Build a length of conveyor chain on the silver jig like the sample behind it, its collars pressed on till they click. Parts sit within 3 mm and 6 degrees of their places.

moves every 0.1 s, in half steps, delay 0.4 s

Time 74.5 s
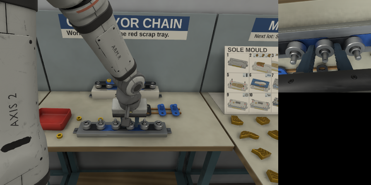C530 R494606375499595531400500497036e466480303

R504462534486500499500
R508472563480500501506
R510492581478500500500
R510508583478500500500
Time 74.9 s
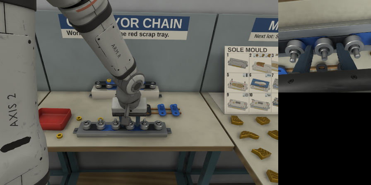C530 R494605375499595530400500497044e465480302

R508518581478500498500
R509522577480500499500
R506520561484500499500
R503514542490500499500
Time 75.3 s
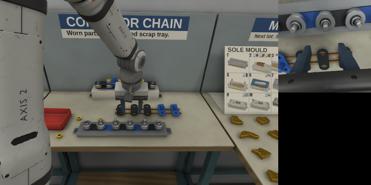C530 R495599387499598517400500497050e467482311

R500506522496500500500
hold
hold
hold
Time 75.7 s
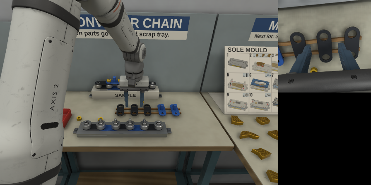C530 R497603403500600502400500497050e472490330

hold
R500512500
R500524500
R500530500
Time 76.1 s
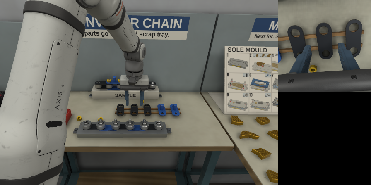C530 R497604406500600500400500497050e472492333

R500528498500500502478
R500520498
R500512500
R500504500
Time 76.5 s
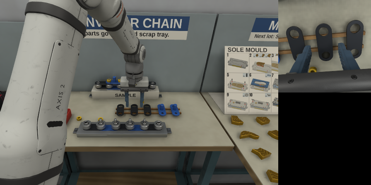C530 R497606406500600500400500497050e473493335

hold
hold
hold
hold
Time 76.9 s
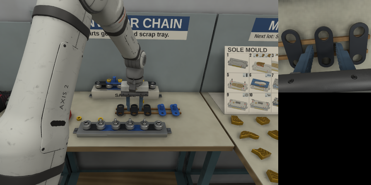C530 R497611406499600500400499497037e474495337

R498476498500512500500
R494452494500530500500
R479438483500548498500
R464436469500562500500
R451448457500568500500
